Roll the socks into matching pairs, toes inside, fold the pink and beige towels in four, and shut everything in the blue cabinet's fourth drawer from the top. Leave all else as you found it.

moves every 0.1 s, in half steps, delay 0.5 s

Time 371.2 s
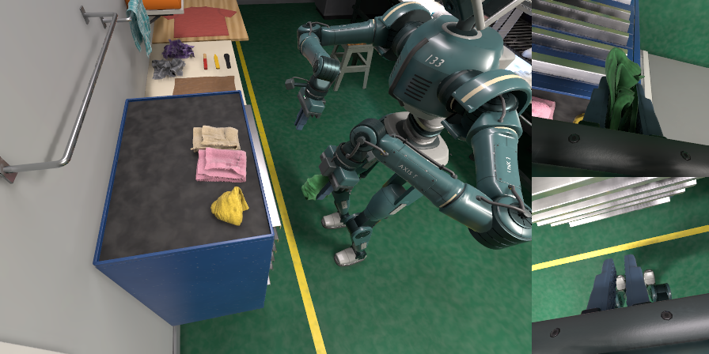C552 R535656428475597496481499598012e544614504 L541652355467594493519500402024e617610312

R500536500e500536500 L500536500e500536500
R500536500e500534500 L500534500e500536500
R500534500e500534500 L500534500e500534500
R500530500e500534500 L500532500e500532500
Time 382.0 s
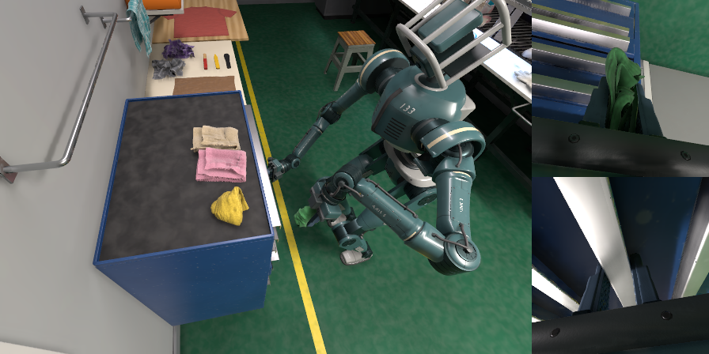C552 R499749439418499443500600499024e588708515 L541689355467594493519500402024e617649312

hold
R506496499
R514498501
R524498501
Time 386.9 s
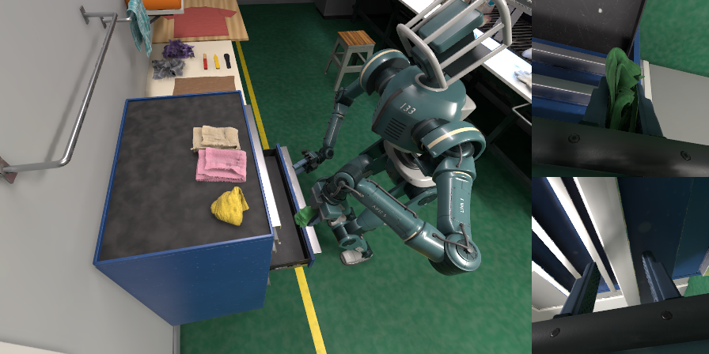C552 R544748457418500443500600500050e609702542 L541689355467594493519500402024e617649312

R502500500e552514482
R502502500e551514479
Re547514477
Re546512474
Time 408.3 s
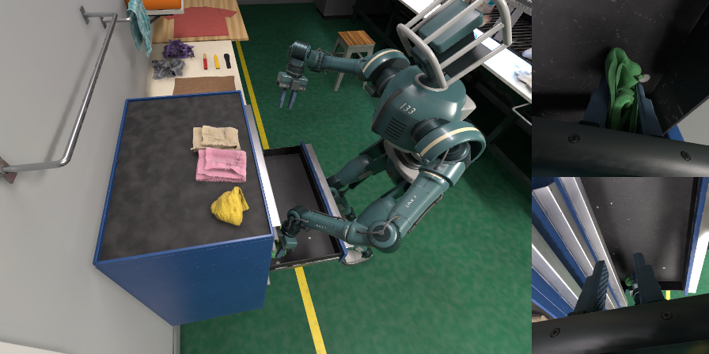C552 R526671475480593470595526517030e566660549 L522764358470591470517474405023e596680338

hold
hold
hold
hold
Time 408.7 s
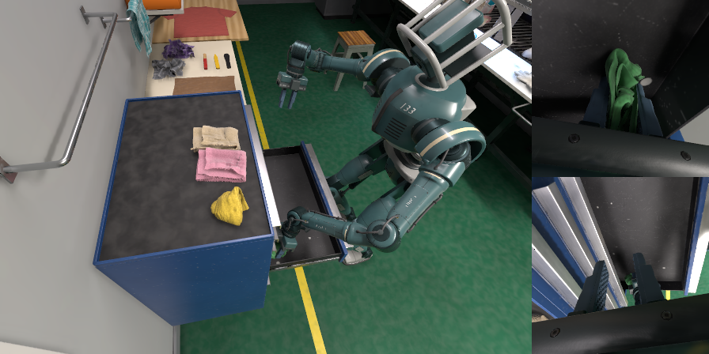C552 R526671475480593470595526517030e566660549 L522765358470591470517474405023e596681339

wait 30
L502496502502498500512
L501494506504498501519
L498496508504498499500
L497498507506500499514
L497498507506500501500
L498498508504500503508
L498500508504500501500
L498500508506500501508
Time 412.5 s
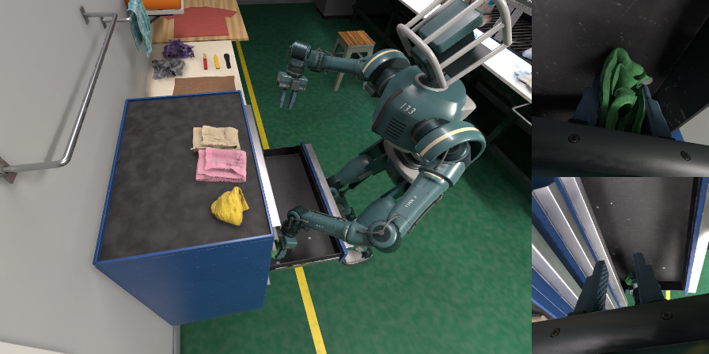C552 R526671475480593470595526517030e566660549 L522764359470591472518476405041e596681338

L498500508506500501500
L498500508504500501508
L498500508504500501500
L498500508506500501507
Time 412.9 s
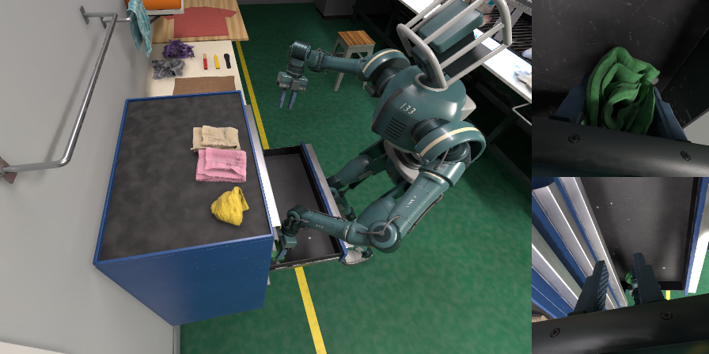C552 R526671475480593470595526517030e566660549 L522764360470592474518479404058e596681338

L498500508506500501500
L498500508506500501508
L498502510
L498502508504500501508
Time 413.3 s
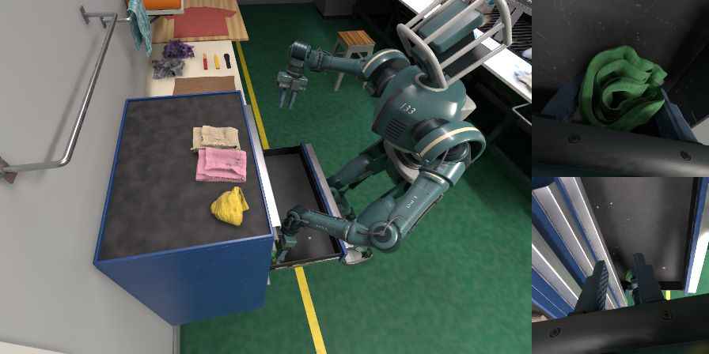C552 R526671475480593470595526517030e566660549 L522764362470593478518483403074e596681338

L498500508506500501500
L499500506506500501508
L498502508506500501500
L498502508504500501500
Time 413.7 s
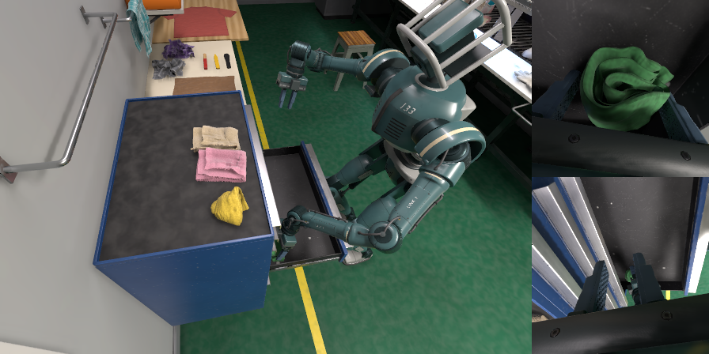C552 R526671475480593470595526517030e566660549 L521764364469593482519487403089e597681338

hold
hold
hold
hold
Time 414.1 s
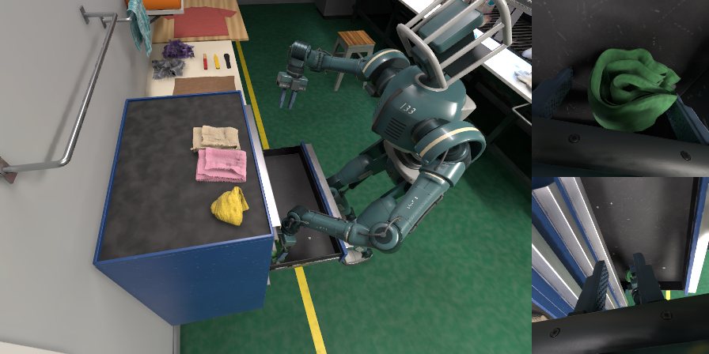C552 R526671475480593470595526517030e566660549 L521764365468594486519491402104e597681338

L503496494500500500506
L506492489
L508482491
L509474498
L514462501
L518452501
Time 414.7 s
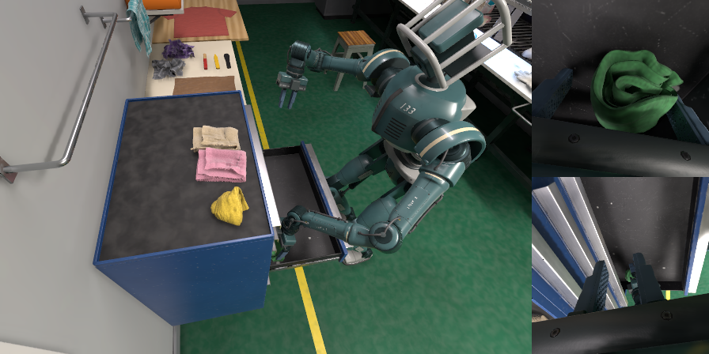C552 R526671475480593470595526517030e566660549 L521765366468594487519493402104e597682338

L520442502e512472470
L522438504e512468470
L522434502502502500500
L520434500504502501500
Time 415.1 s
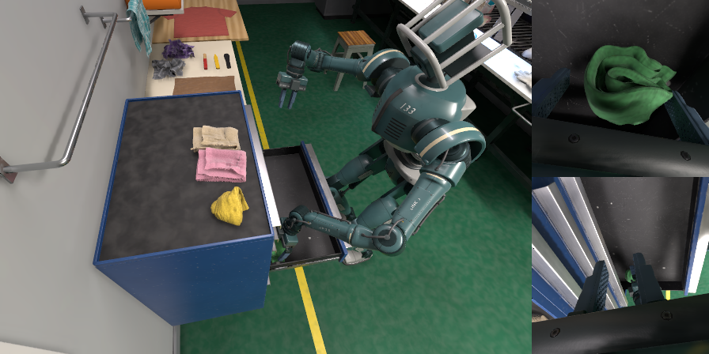C552 R526671475480593470595526517030e566660549 L522761365468594487519493402110e599680335

L521428498504500501500
L523420498504500501500
L524414494
L522412494504500499500
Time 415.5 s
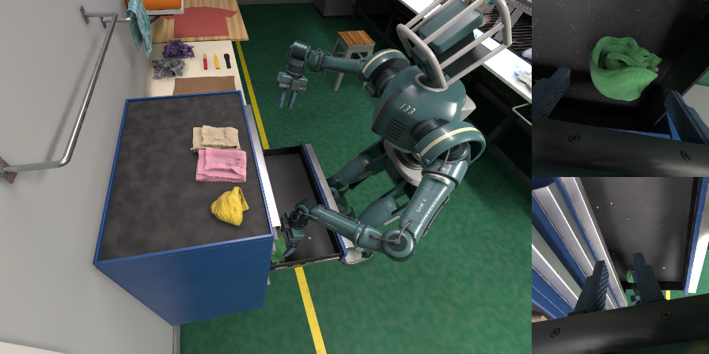C552 R526671475480593470595526517030e566660549 L527749365468594487519493402110e602675329

L520412494504500499500e517458475
L518410491504502501500
L512412492504502501500
L507412493504500501500
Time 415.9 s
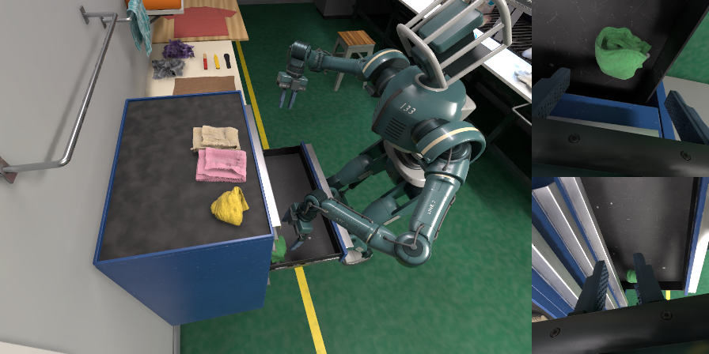C552 R526671475480593470595526517030e566660549 L532732365467594490518496402110e606668322

L502408492502500502500
L496402489
L492398486500500502500
L491396486499500504500e490458498
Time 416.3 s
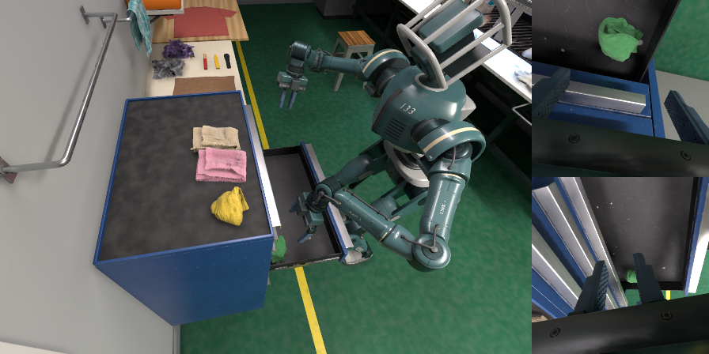C552 R526672475480593470595526517030e566660549 L536713363466594493518499402110e610660317

L488398488
L484402487499500504500
L482414488
L480426488499500504500
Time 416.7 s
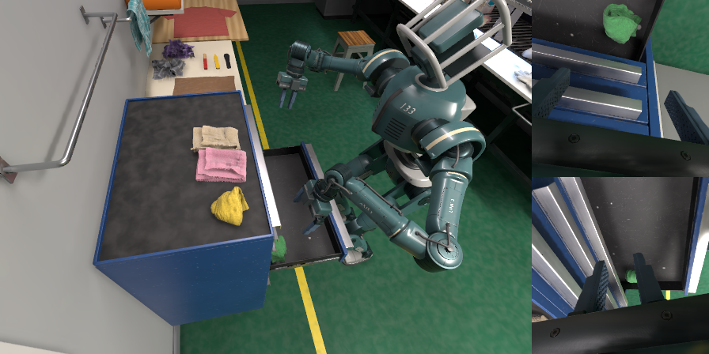C552 R526671475480593470595526517030e566660549 L536692361465593494518500402110e611653315

L478442490
L475460491499500504500
L469472492
L461480490
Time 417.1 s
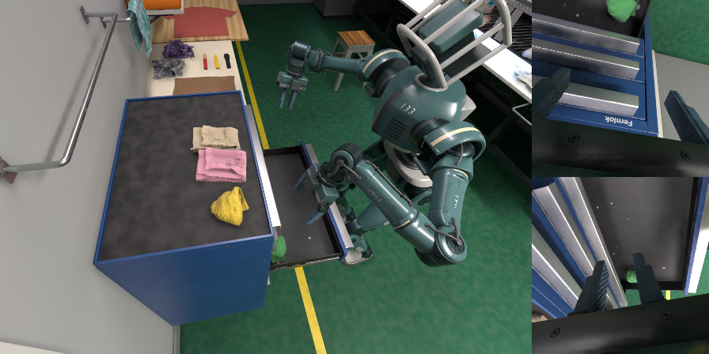C552 R526671475480593470595526517030e566660549 L533670358462592494518500402110e608644315

L449484488
L439488488
L429488488
L423488485e459480535
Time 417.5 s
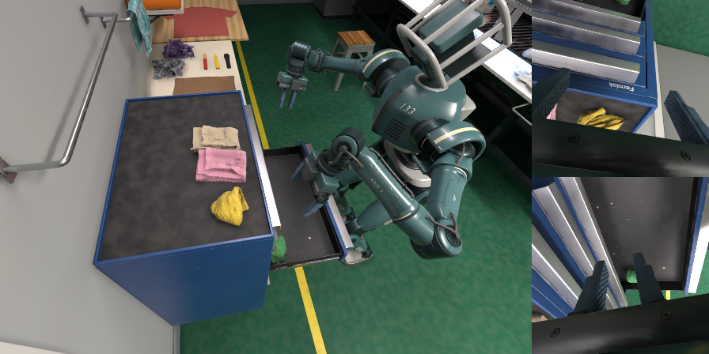C552 R526671475480593470595526517030e566660549 L529657356460592493518500402110e603640318

L416492484e455478542
L410492482e451478552
L407496484e445476563
L409496484500500502500
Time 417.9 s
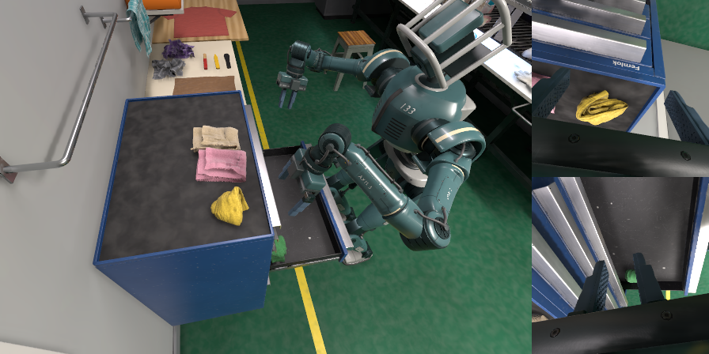C552 R526671475480593470595526517030e566660549 L518653353460591493518500402110e597637322

L439498490
L474500495
hold
hold
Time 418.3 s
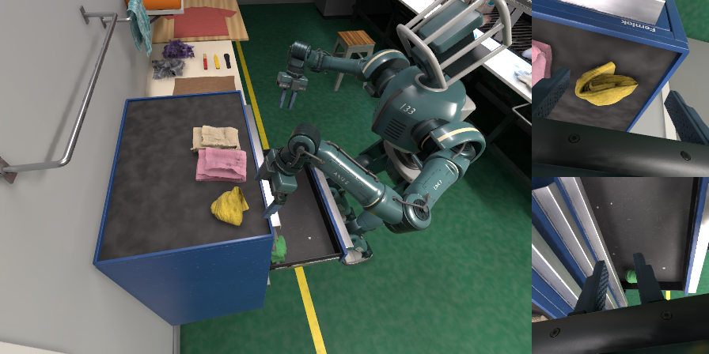C552 R526672475480593470595526517030e566660549 L500651350460592493518500402110e586633332

L492516509500512500500
L483530515502524500500
L481536515502528500500
L484532511500524500500
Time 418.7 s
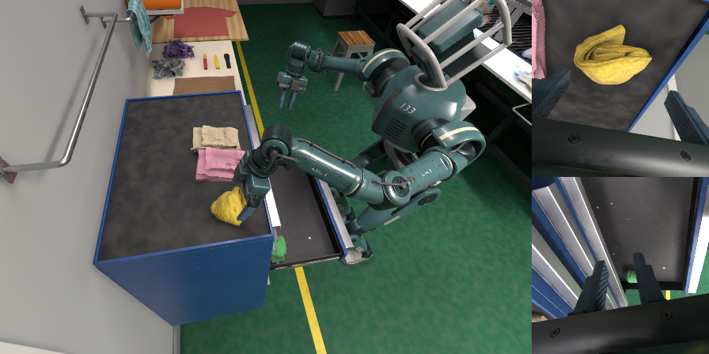C552 R526672475480593470595526517030e566660549 L487651348460591493518500402110e578629343

L485530505500514500500
L487530502
L490528500
L492524500
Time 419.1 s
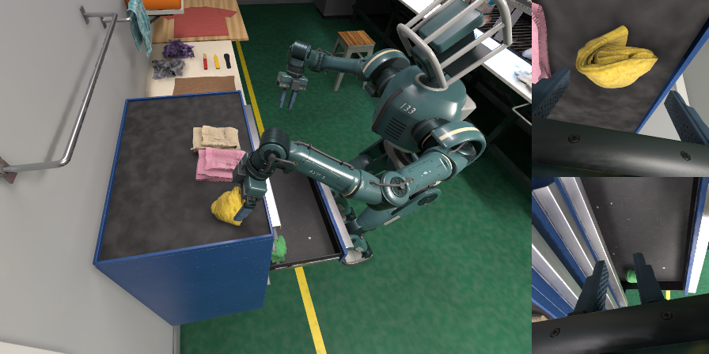C552 R526671475480593470595526517030e566660549 L485654349459591497509500400110e577630344

L494520501
L496520499
L496516499
L498512500
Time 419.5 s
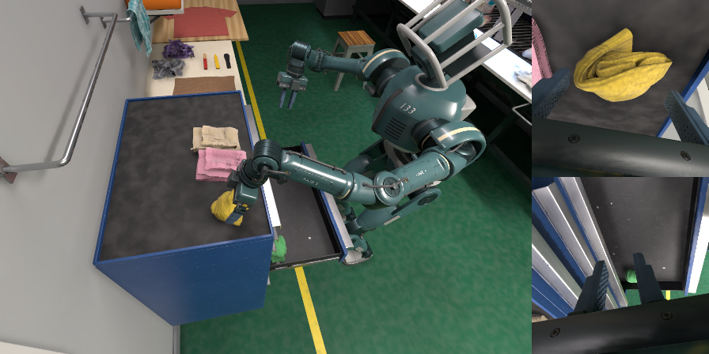C552 R526671475480593470595526517030e566660549 L482660351460591502497501400110e576633346

L500508500
hold
hold
hold
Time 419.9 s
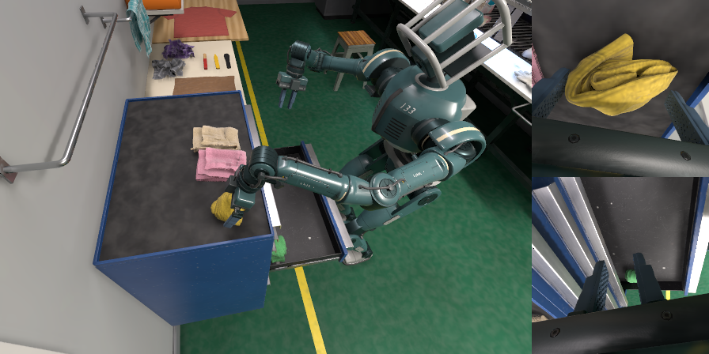C552 R526671475480593470595526517030e566660549 L480666351460591502497501400110e575635346

hold
L500504500
L500506500
L498506500
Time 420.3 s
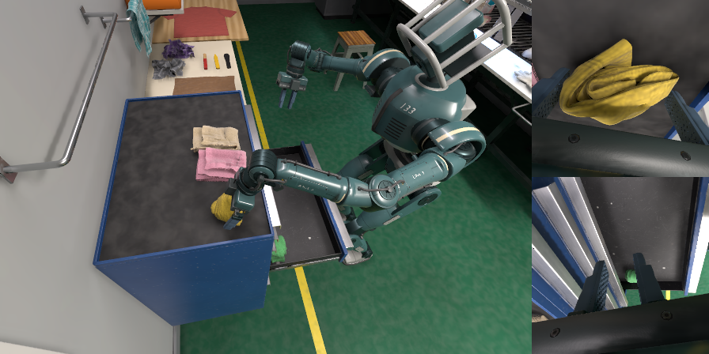C552 R526671475480593470595526517030e566660549 L480667350460591502498501400110e575636346

L498506500
L500508500
L500506500
L500506500
L500508500
L500500500
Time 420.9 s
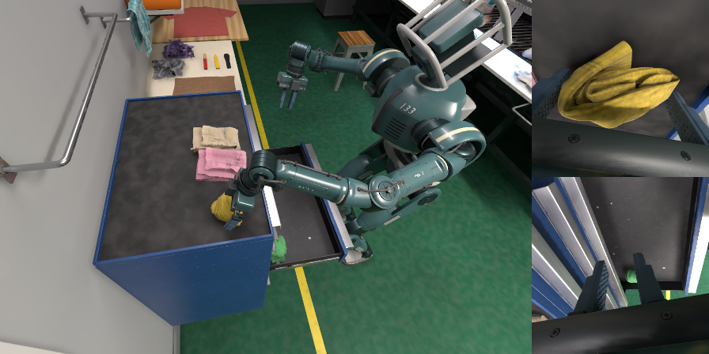C552 R526671475480593470595526517030e566660549 L480668350460591502498501400110e575637346

hold
hold
hold
hold
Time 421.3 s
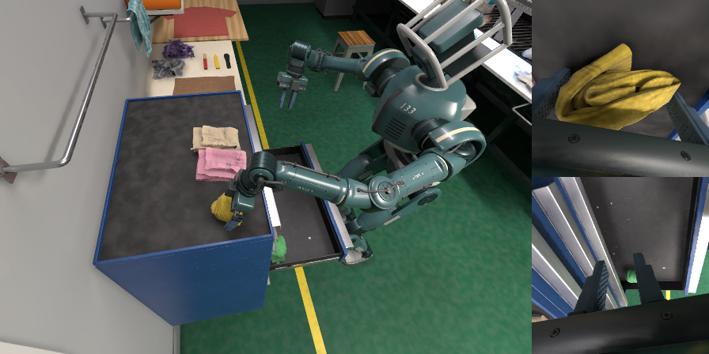C552 R526671475480593470595526517030e566660549 L480669351459591501498500400110e575638346

hold
L500500500500500500497
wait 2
L500500500500500500497
hold
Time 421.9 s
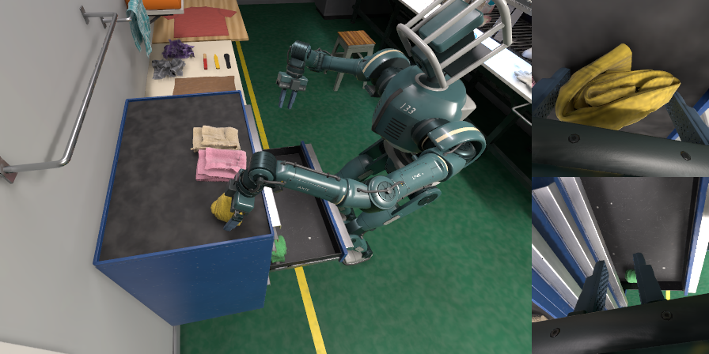C552 R526671475480593470595526517030e566660549 L480669350460591501497501400110e575638346

L500500500500500500497
hold
L500500500500500500497
hold
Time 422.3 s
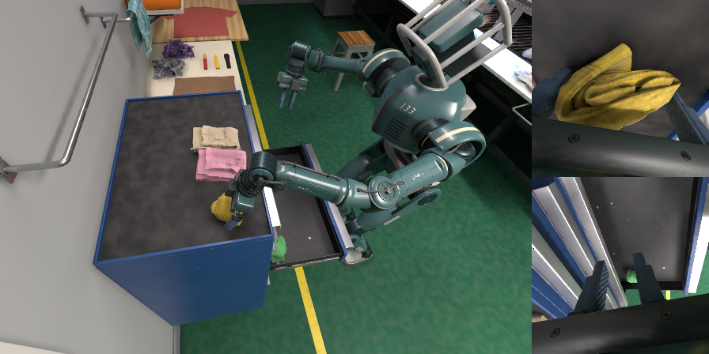C552 R526671475480593470595526517030e566660549 L480669350460591501497500400104e575638346

L500500500500500500497
hold
L500500500500500500497
hold
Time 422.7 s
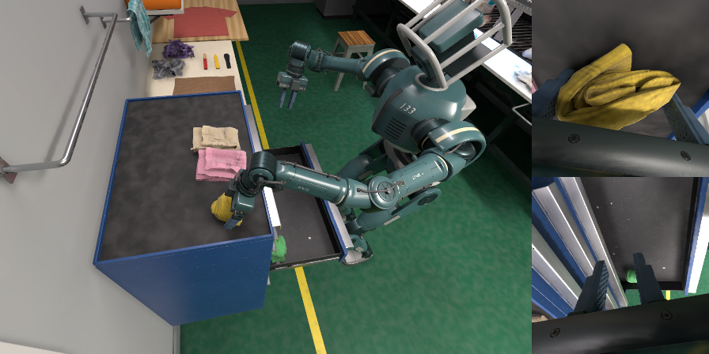C552 R526671475480593470595526517030e566660549 L480669350460591501497500400098e575638346

L500500500500500500497
hold
L500500500500500500497
hold
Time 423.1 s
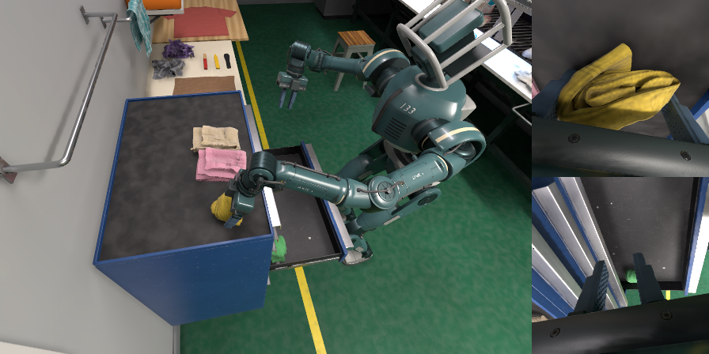C552 R526671475480593470595526517030e566660549 L480669350460591501497500400092e575638346

L500500500500500500497
hold
L500500500500500500497
hold
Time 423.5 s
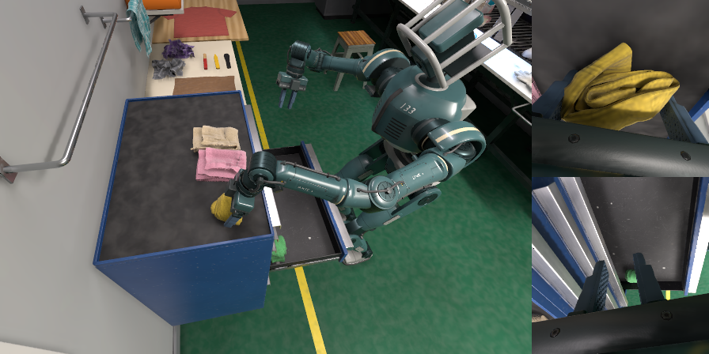C552 R526671475480593470595526517030e566660549 L480669351460591501497500400086e575638346

L500500500500500500497
hold
L500500500500500500497
hold
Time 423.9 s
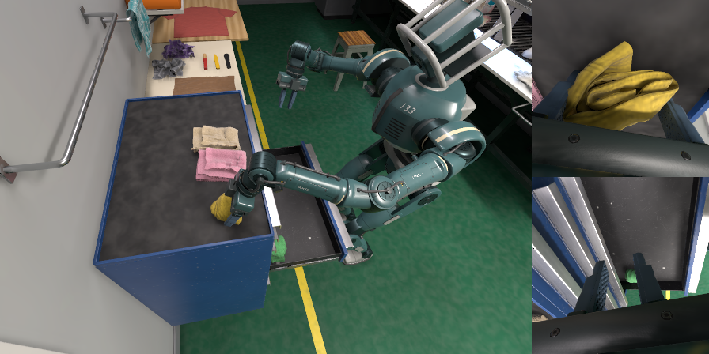C552 R526671475480593470595526517030e566660549 L480669350460591501497500400080e575638346

L500500500500500500497
hold
L500500500500500500497
hold
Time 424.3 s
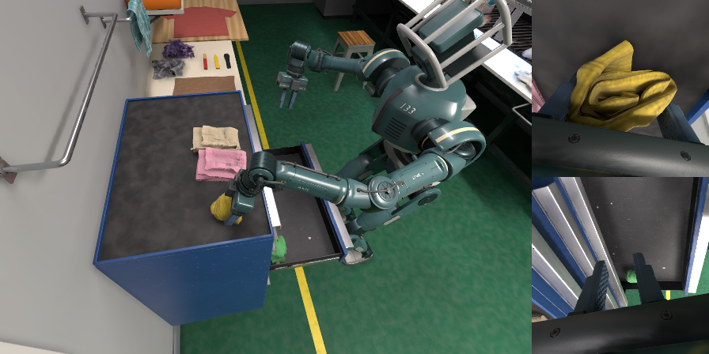C552 R526671475480593470595526517030e566660549 L480669350460591501497500400074e575638346

L500500500500500500497
hold
L500500500500500500497
hold
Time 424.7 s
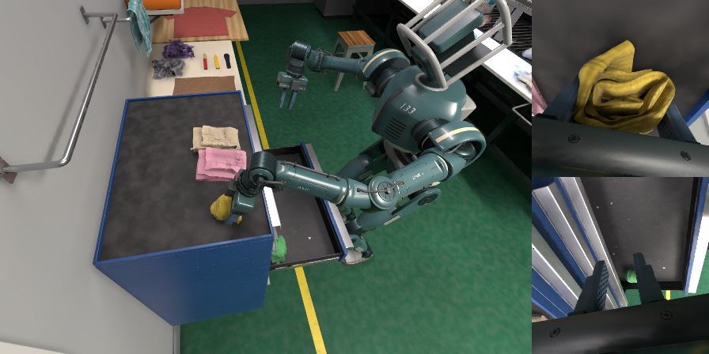C552 R526671475480593470595526517030e566660549 L480669351460591501497500400069e575638346

L500500500500500500497
hold
L500500500500500500497
hold
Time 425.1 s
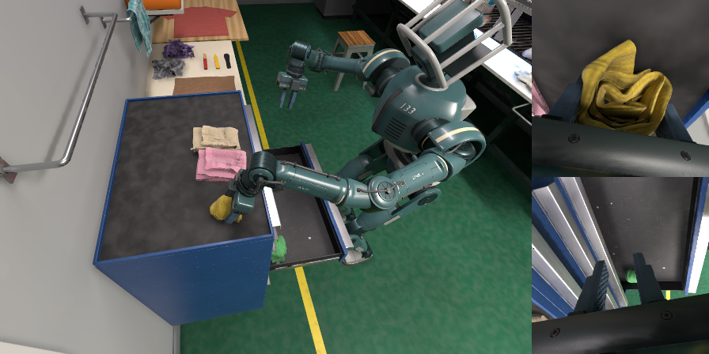C552 R526671475480593470595526517030e566660549 L480669351460591501497500400063e575638346

L500500500500500500497
hold
L500500500500500500497
hold
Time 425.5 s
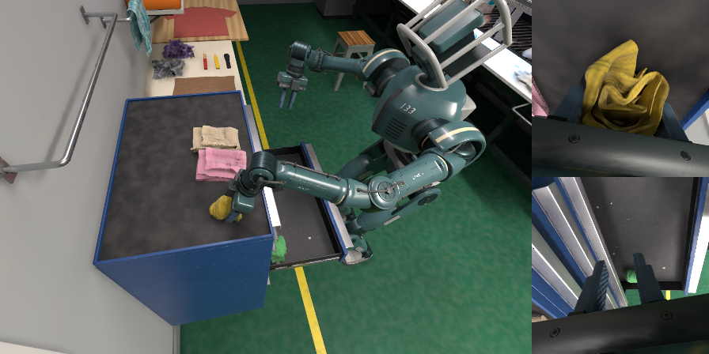C552 R526671475480593470595526517030e566660549 L480669351460591501497500400057e575638346

L500500500500500500497
hold
L500500500500500500497
hold
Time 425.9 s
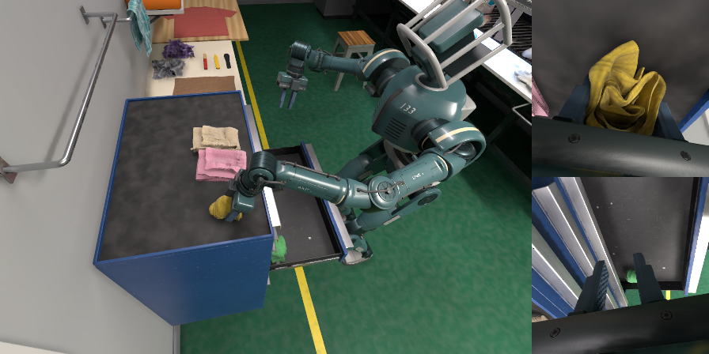C552 R526671475480593470595526517030e566660549 L480669351460591501497500400051e575638346

L500500500500500500497
hold
L500500500500500500497
hold
